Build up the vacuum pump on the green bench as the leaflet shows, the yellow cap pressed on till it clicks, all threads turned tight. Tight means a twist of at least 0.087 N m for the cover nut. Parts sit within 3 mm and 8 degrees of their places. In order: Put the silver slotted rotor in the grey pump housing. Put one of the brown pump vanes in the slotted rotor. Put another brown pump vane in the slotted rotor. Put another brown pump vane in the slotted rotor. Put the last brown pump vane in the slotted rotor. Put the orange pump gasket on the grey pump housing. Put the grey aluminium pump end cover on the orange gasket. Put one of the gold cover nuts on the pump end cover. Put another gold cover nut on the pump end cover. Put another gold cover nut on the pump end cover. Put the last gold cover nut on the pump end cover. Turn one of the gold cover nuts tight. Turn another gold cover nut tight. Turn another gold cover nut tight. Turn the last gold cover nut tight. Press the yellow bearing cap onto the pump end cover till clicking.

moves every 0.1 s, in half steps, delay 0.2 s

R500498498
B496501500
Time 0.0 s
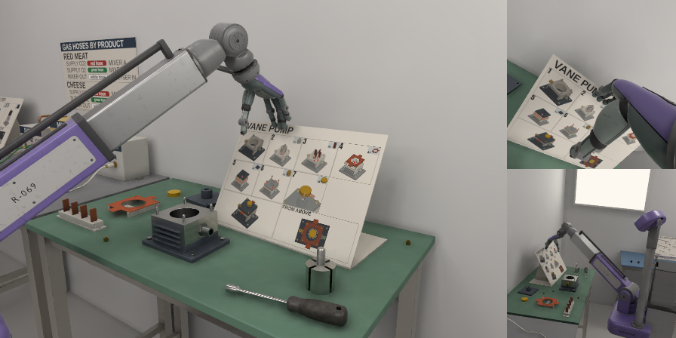C514 R504536499500600500572500569093t515490622i521603619m504605623r487605619l472601598e468499467

B485504500
B469508500
B455512500
B448514501
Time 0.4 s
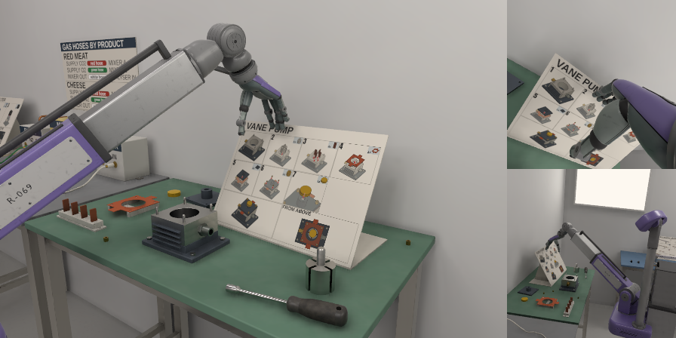C514 R501537497500600500572501569093t515490622i521603619m504605623r487605619l472601598e466499466

B444515501
B444515501
B450513500
B461510500
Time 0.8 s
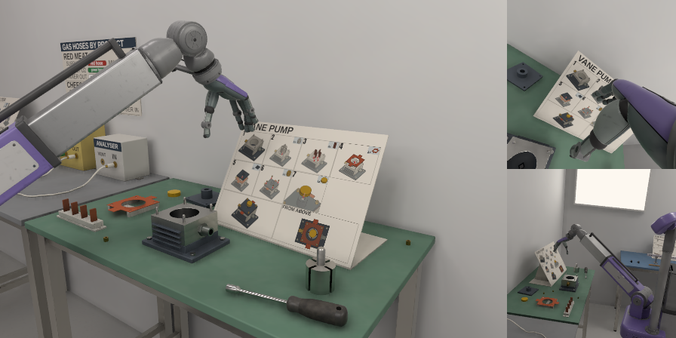C514 R481536486500600500572500569093t515490622i521603619m504605623r487605619l472601598e447499455

B475507500
B489503500
hold
hold
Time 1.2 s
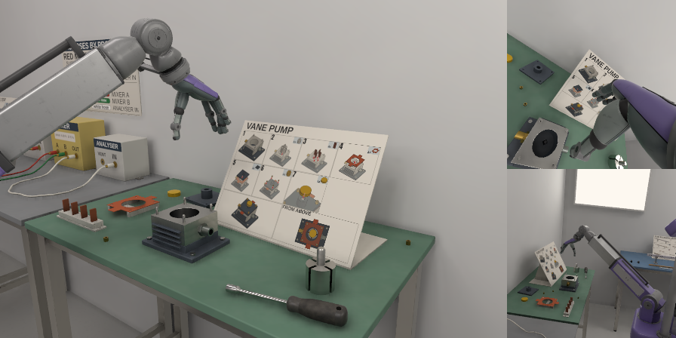C514 R467536479500600500572500569093t515490622i521603619m504605623r487605619l472601598e432499447

hold
hold
hold
hold
hold
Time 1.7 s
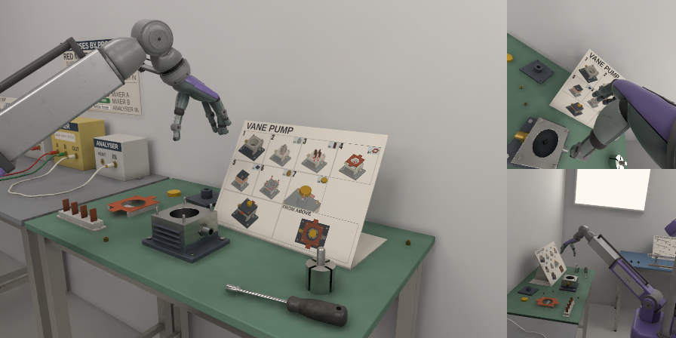C514 R468536479500600500572500569093t515490622i521603619m504605623r487605619l472601598e432499447

R500500498e500500500
hold
Re500498498
Re500500500
Re498496500
Re498498500
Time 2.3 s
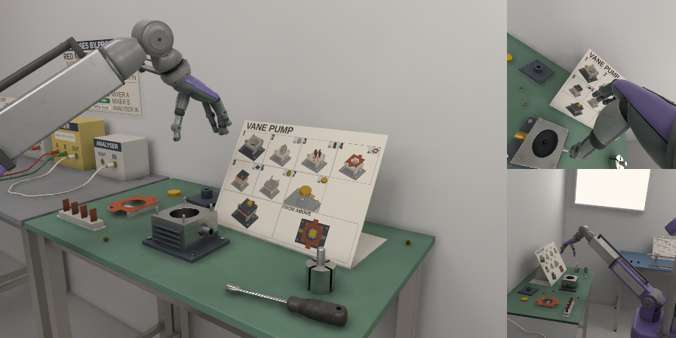C514 R468536479500600500572500569093t515490622i521603619m504605623r487605619l472601598e432499447

Re498496498
Re498498500
Re498496500
Re498496500
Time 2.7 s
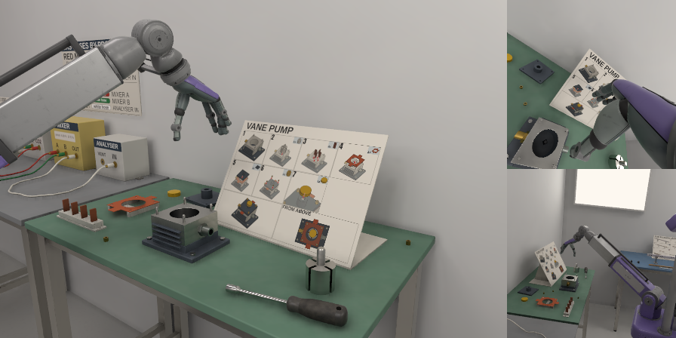C514 R468536479500600500572500569093t515490622i521603619m504605623r487605619l472601598e432499447

Re498494500
Re498496500
Re498494498
R498500498e496494499
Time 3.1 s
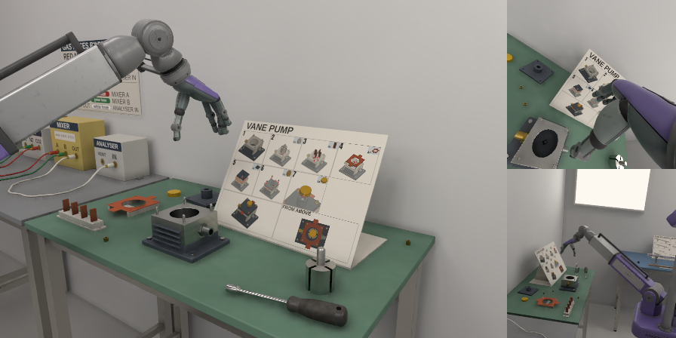C514 R468536479500600500572500569093t515490622i521603619m504605623r487605619l472601598e431498447

Re496496501
Re496494499
Re500496498
R500498498e498494500
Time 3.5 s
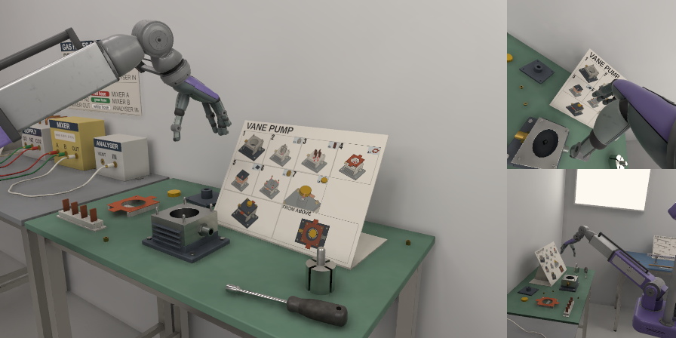C514 R468536479500600500572500569093t515490622i521603619m504605623r487605619l472601598e431497446

Re498492498
Re500496500
Re496492501
Re498492498
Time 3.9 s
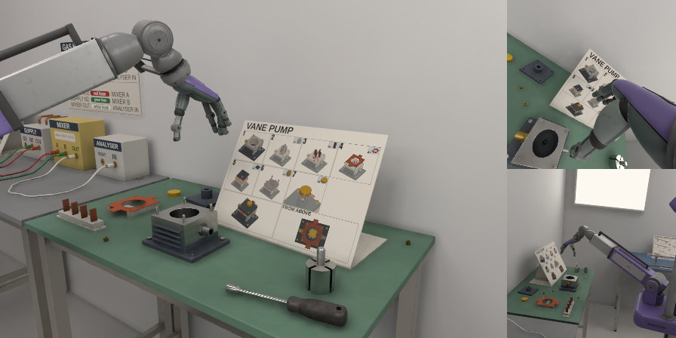C514 R468537479500600500572500569093t515490622i521603619m504605623r487605619l472601598e430496446

Re496492501
Re498492498
Re498494500
Re498492498
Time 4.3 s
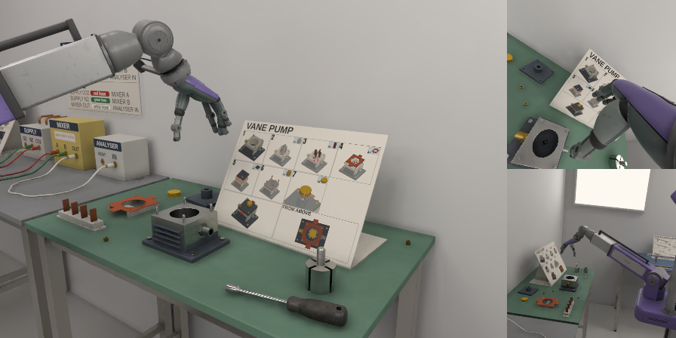C514 R468536479500600500572500569093t515490622i521603619m504605623r487605619l472601598e430494446

Re498492498
Re498492498
Re498492498
Re498492498
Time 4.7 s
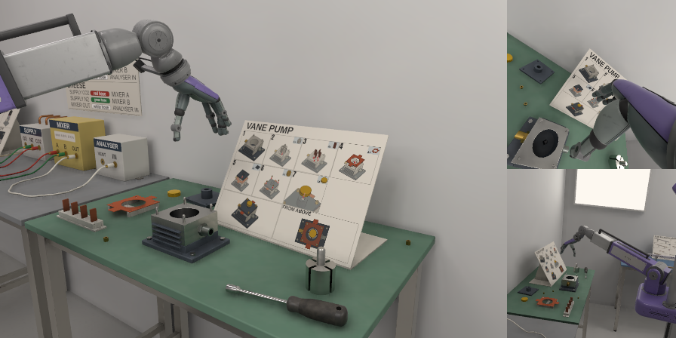C514 R468536479500600500572500569093t515490622i521603619m504605623r487605619l472601598e430493446

Re498492500
Re500494498
R500496498e498492500
Re498492498
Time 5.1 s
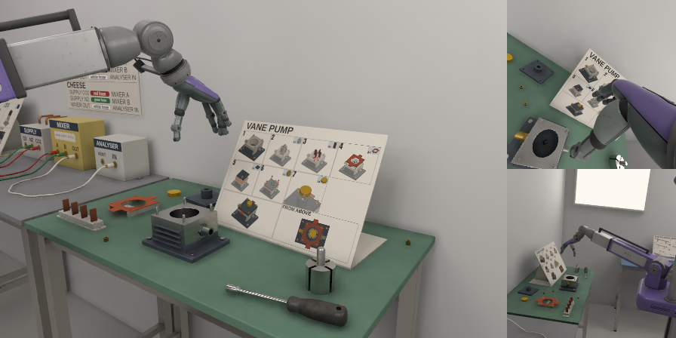C514 R468537479500600500572500569093t515490622i521603619m504605623r487605619l472601598e429492445

Re498492498
Re498496500
Re498496500
Re498496500
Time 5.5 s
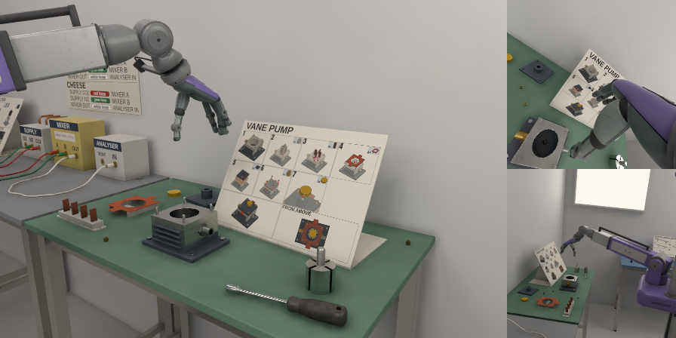C514 R468536479500600500572500569093t515490622i521603619m504605623r487605619l472601598e429490445

hold
Re500498500
hold
hold
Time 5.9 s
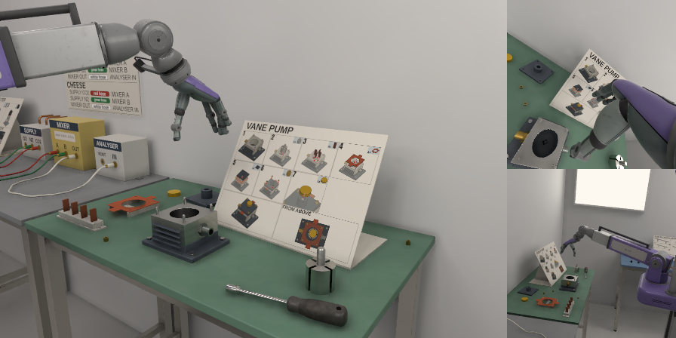C514 R468536479500600500572500569093t515490622i521603619m504605623r487605619l472601598e429490445

hold
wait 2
Ri501500500r500493502l500499501
Ri502500500m501500500r500469502l501484506
Rm502500500r502439484l505455503
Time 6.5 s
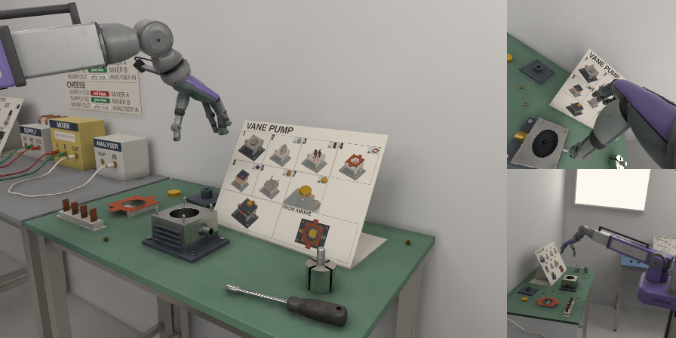C514 R468536479500600500572500569093t515490622i521603619m504605623r487605619l472601598e429490445

Rm502500500r503436461l508439485
Ri501500500r501457457l508451470
Rr500486475l505474473
Rr501498493l503491483
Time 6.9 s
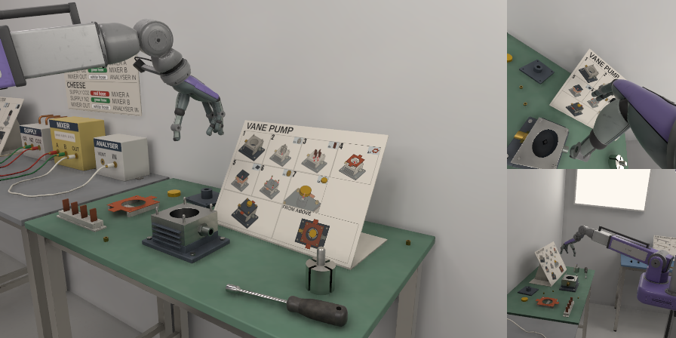C514 R468536479500600500572500569093t515490622i523603619m506605623r490547608l476560603e429490445

Rr501499497l502497492
R507500491t500504500i500497501m500497500r501499496l503498494
R523504478500502500500t500507500i500494502m500493500
R545514461500506500500t500510500i500491503m500490500
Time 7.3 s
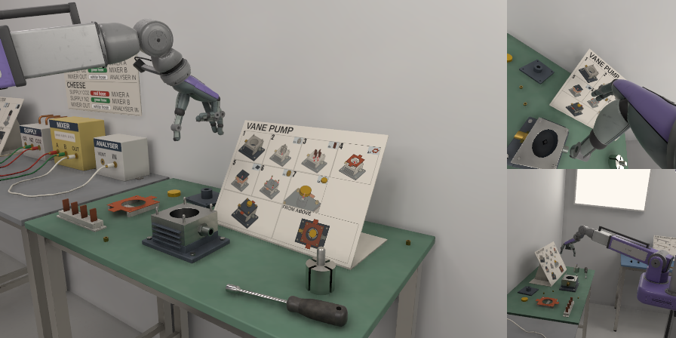C514 R468536479500600500572500569093t515490622i524603619m506605623r490532582l480533574e429490445

R567528444500508500500t500511500i500492502m500489500
R577538432500508500500t500511500i500491502m500489500
R584544427500508500500t500511500i500491501m500489500
R584544427500508498500t500510500i500490501m500489500
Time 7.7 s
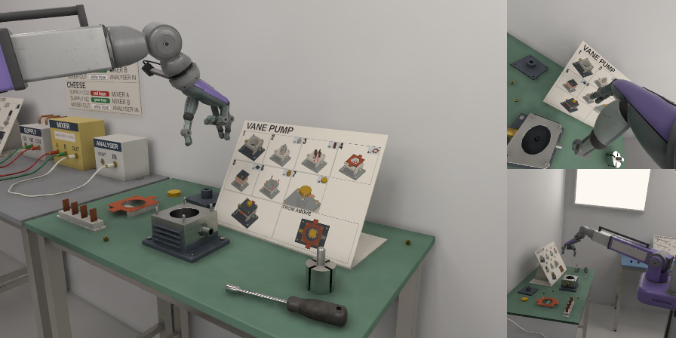C514 R475539473500600500574500567080t515500622i524595622m506595623r491531578l482532571e435492441

R584542427500510498500t500508500i500489500m500489500
R582544427500510498500t500506500i500489500m500488500
R583542429500510498500t500505500i500489500m500488500
R583544429500510500500t500505500i500489500m500495500
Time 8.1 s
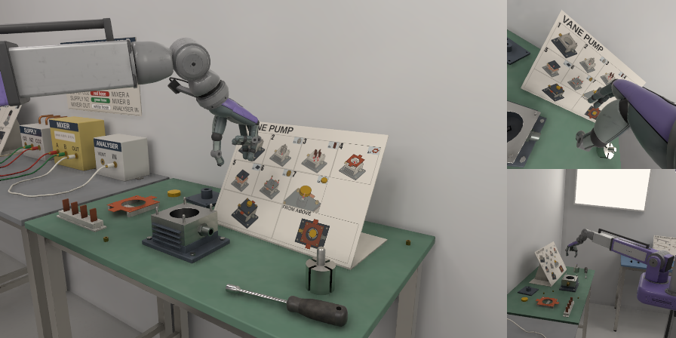C514 R492548459500600500577500563055t515512622i524583623m506582623r491531578l482532571e449499430

R583544429500508498500t500506500i500495500m500495500
R582544427500508498500t500507500i500496500
R582544427500510498500t500508500
R583544429500510500500t500507498i499493499m500494498r500499498l501500499
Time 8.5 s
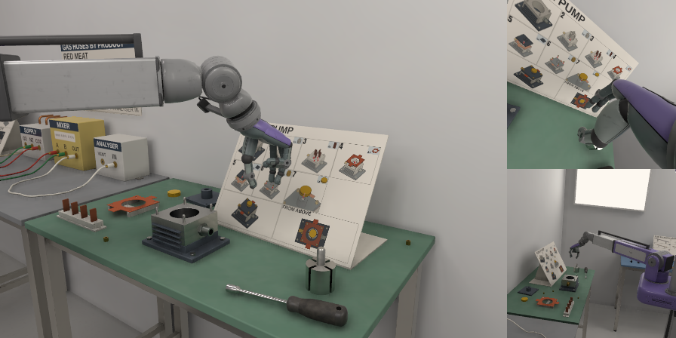C514 R508557446499600500581500558037t515519622i524570623m506572623r491531578l482532571e463507420

R583544429500510498500t500501500i500499500m500499500r500500499l500501500
R574540437500508498500t500501500
R557538449500506498500
R534526471l501500501
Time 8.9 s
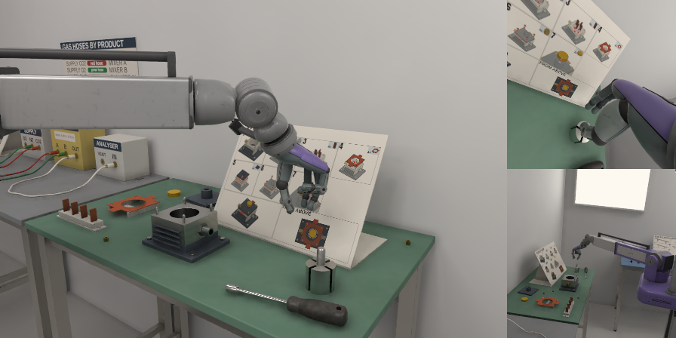C514 R524565432500600501584500554025t515526621i523566623m506566622r491531578l482532570e478514410

R514512486498502498500i500501500
R501502496
hold
hold
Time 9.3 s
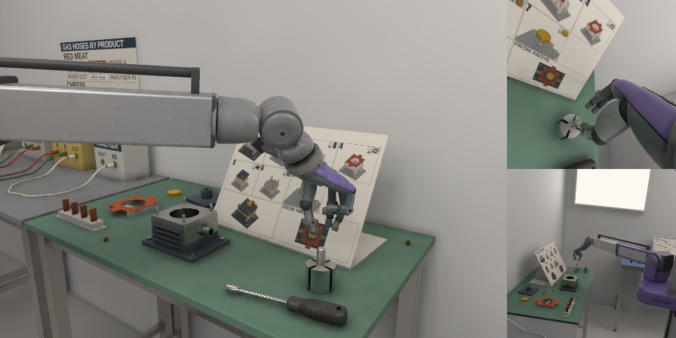C514 R532572425500600500586500551027t515526622i524568623m506568623r491532578l482532570e485520405

hold
hold
R498496498
R496494499
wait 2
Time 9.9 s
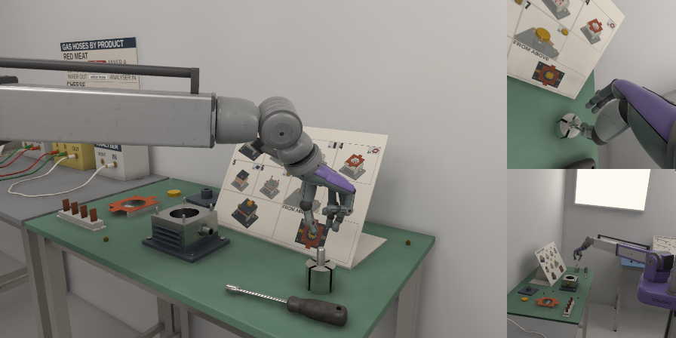C514 R532571425500600500586500551027t515526622i524569623m506568623r491532578l482532571e485520405

hold
R496520501
R496540501502500502500
R494556501
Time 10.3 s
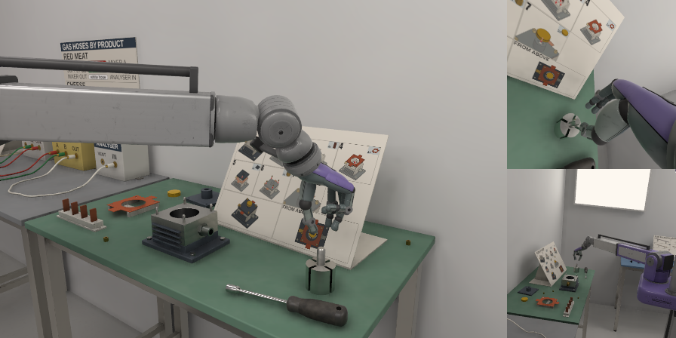C514 R532571425500600500586500551027t515526622i524569623m506568623r491532578l482532571e484519405

R496554501
R496550501
R498540500
R498524500
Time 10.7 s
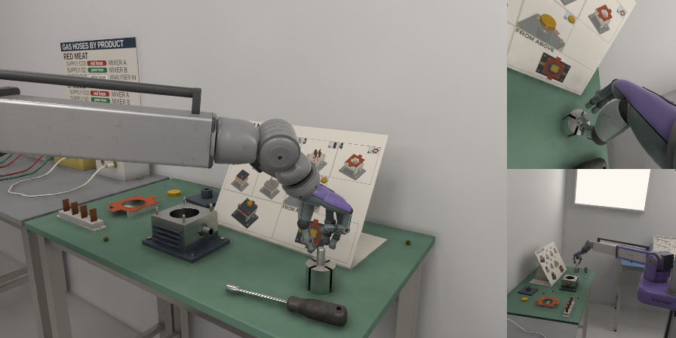C514 R531582425499600501586500551027t515526622i524569623m506568623r491532578l482532571e484527405

hold
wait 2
Rt500504500i500496500m500496500
Rt500505500i500495500m500495500
Rt500505500i500495500m500495500
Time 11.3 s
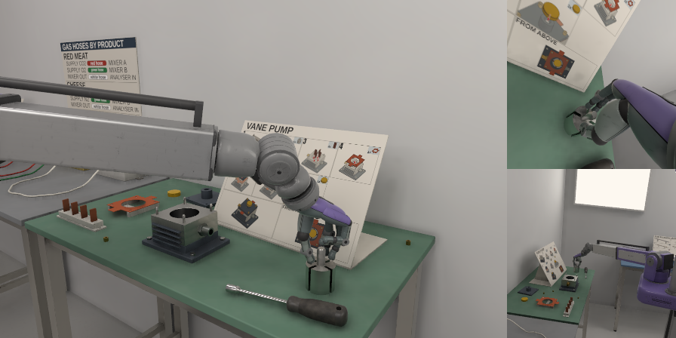C514 R531586426500600501586500551027t515526622i524569623m506568623r491532578l482532571e484532405

Rt500505500i500494499m500495500
Rt500504500i500495499m500495500
Rt499504500i500496499m500495500
Rt499504500m500495500
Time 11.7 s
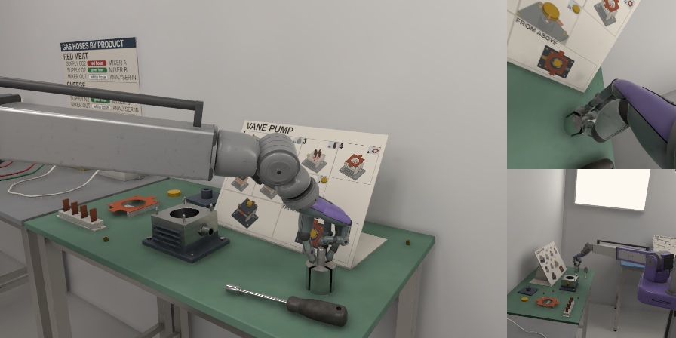C514 R531586426500600501586500551016t516532622i524563623m506563623r491532578l482532571e484532405

Rt500499500m500500499
hold
Rm500500499
hold
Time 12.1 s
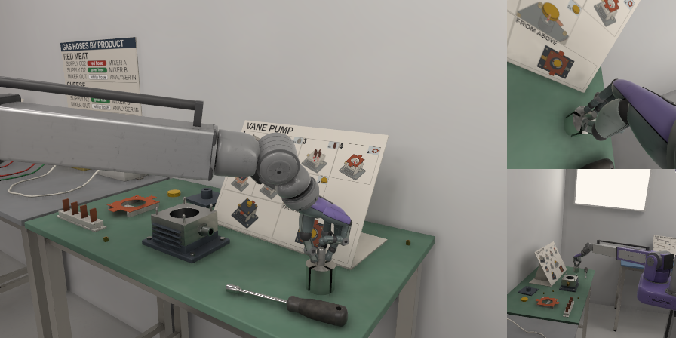C514 R531586426500600501586500551011t515533623i524559622m506560623r491532578l482532571e484532405

R498498498t500505499i500504501m500498500l501500500
Rt501510497i499501500m500496498r500499496l501500497
Rt500507498i500502500m500497499l502499496
Rm500497499r500499496
Rm500496499r500499496l501499496
Rr500499496
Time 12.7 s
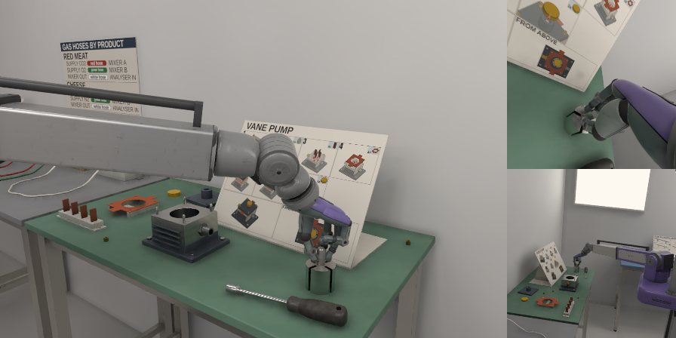C514 R531586425500600501586500551010t516535622i523561622m506560623r491531575l482531567e484532405

Ri500499500r500499496l501500497
Rm500496498r500499496l501500497
Rt500508498i499498500m500495498r500499496
Rt501512496i499496500m500493497r500499496l501500498
Rt501514495i499496499m499492497r500500496l501500497
Rt501515494i499495499m499491496r500500496
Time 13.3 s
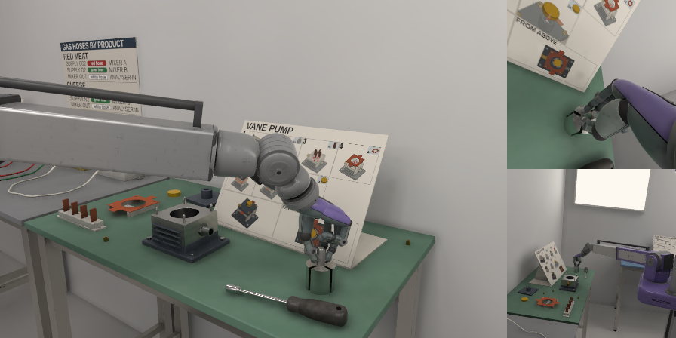C514 R531586425500600501586500551010t515535622i524561622m506560623r492529570l483531562e484532405

R500496500t501517493m499490495r500500496l501500497
R500490500r500500496
R500484500m500490496
R498478500t501517493i500495499
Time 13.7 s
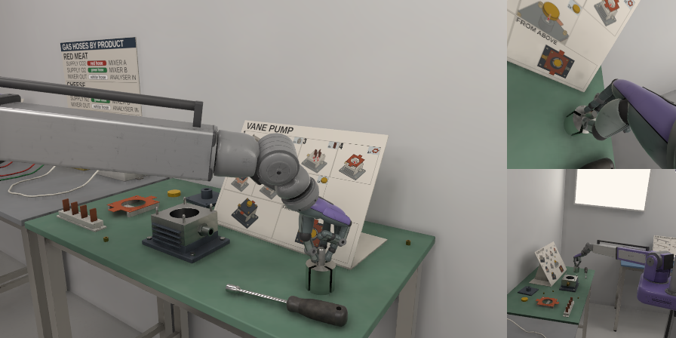C514 R531586425500600501586500551008t516536622i523559622m506559623r492529566l483531558e484532405

R498474498t502520491i499494498m499488494
R496478499t502522490i499492498m499486494
R498482498t502523490m499486493
Ri499491497m500485493
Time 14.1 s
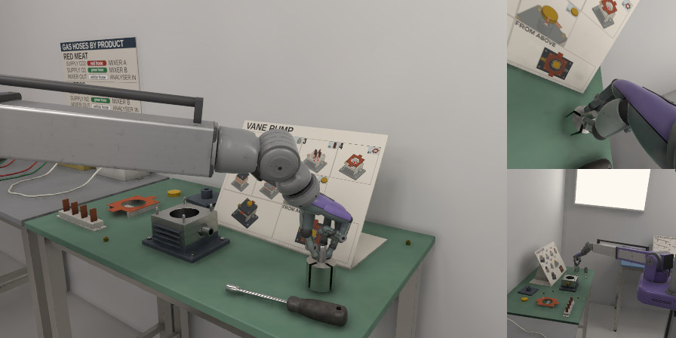C514 R531584425500600501586500551008t516537622i523559622m506560623r492529564l483530557e484530405

R498490500
hold
R498482500500498500500
R498462500500492500500
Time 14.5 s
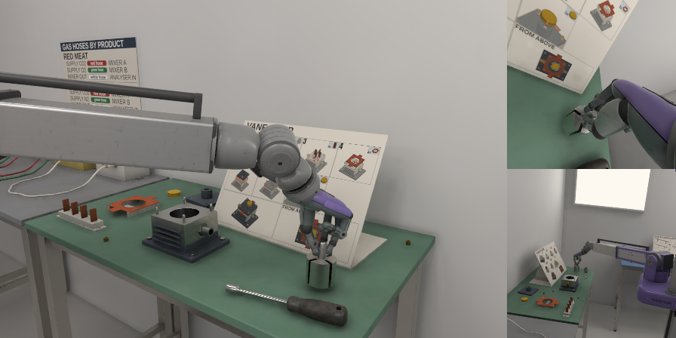C514 R531583425500600501586500551007t517537622i524559622m507560623r492529564l483530557e484529405

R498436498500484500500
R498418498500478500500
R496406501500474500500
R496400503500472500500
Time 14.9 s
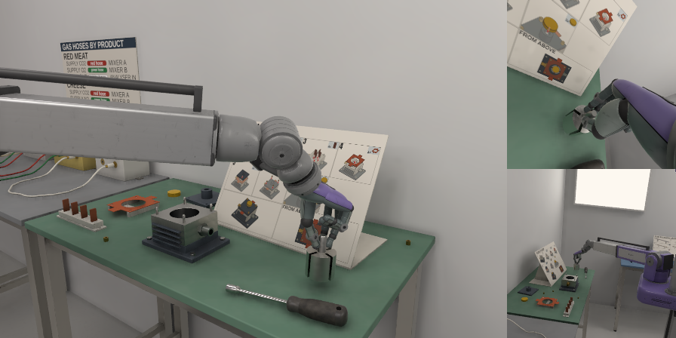C514 R531578425499600500584500555007t517537622i524559622m507560623r492529564l483530557e485525404

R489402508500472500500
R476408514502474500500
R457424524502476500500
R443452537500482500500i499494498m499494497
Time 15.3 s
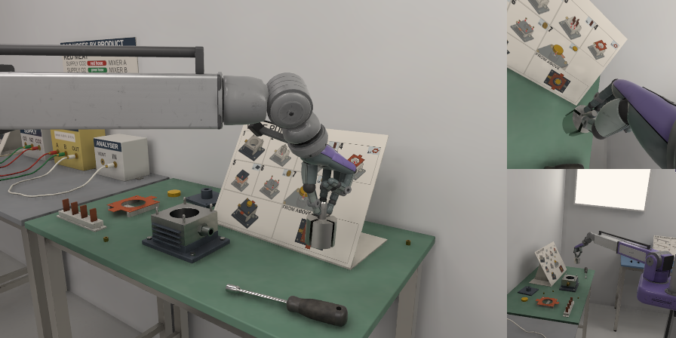C514 R531561426500600500573500569006t517538622i524558622m507560623r492529564l483530557e488510401

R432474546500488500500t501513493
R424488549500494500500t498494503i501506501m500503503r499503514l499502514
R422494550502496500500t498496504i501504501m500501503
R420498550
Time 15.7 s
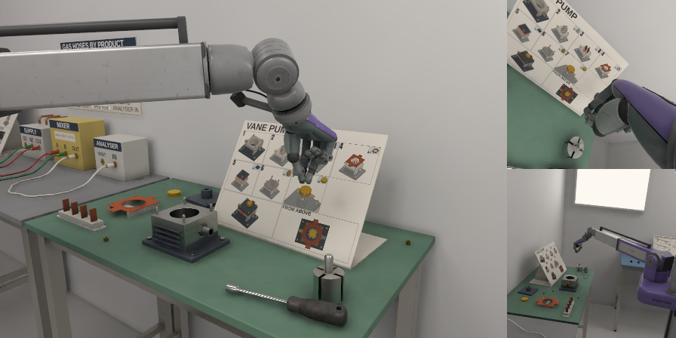C514 R521550432500600500563500577000t517547618i523556621m506551620r492529564l483530557e481501405

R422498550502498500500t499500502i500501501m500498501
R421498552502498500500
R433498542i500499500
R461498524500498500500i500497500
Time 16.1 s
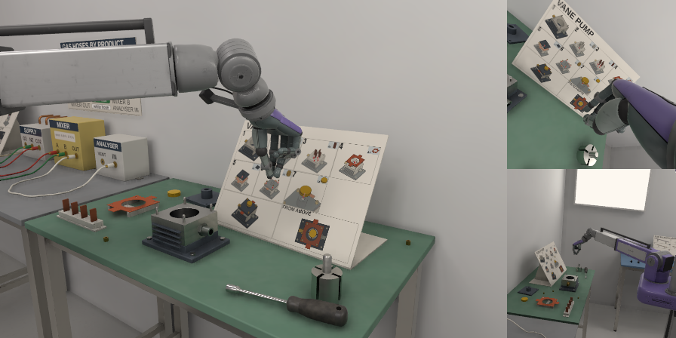C514 R507549442501600501562499579000t516544622i524560622m506552623r491532578l482532570e467501413

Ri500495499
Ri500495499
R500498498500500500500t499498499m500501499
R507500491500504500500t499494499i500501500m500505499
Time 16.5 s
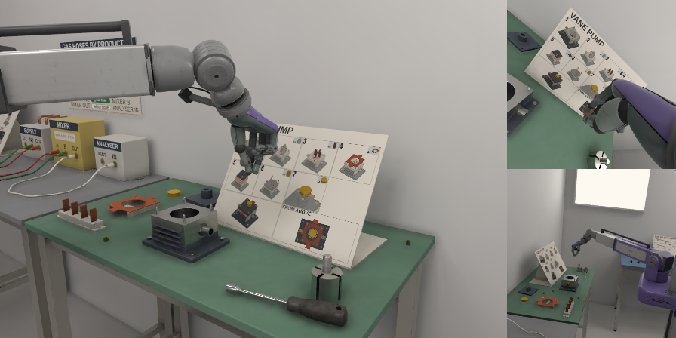C514 R498549448501600501561498579000t516544622i524558622m506552623r491532578l482532570e459501417

R521504479500508500500t499491499i500505501m500508499
R541518462500514500500t499489500i500509502m500511500
R559532447500520500500t500489500i500511501m500511500
R572542439500524500500t500490501i500509501m500509501
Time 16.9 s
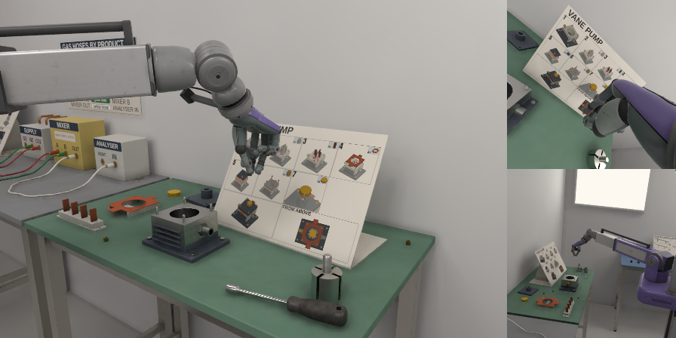C514 R500550446501600501563499578002t515539622i524557622m506556622r491532578l482532570e460501416

R576546436500526500500t500494500i500506500m500506500
R575546435498528500500
R573546435498526500500m500501500
R573546435498526500500
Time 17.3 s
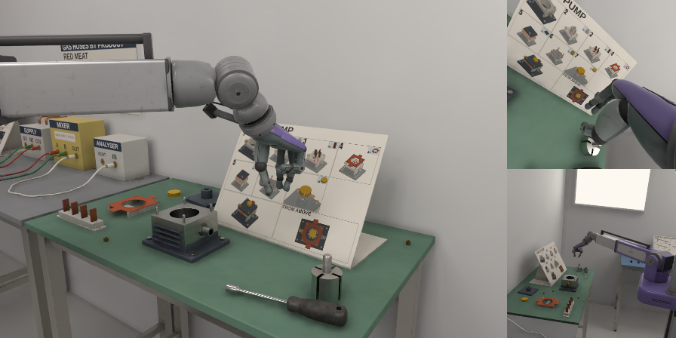C514 R513557436501600501573499568025t515527622i524568624m506568623r491532578l482532570e470507409

R574544437500526500500
R561540447500522498500
R545538459500516498500
R525524476498510498500
